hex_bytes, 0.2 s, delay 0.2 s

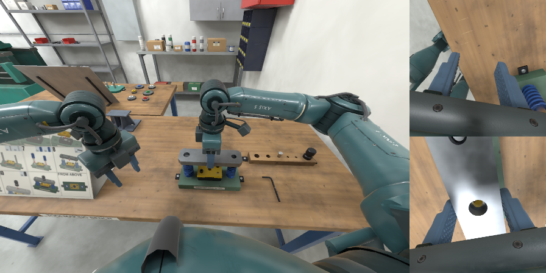R 19 345 292, -1 100 0, -5 0 -100, 56. L -222 340 221, 0 100 0, 56 0 83, 47. Base. Head -13 41. Camera 473, 0 66 75, 100 0 0

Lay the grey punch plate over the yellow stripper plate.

7F78078A480080080096C80080080080080080091B800800800800800
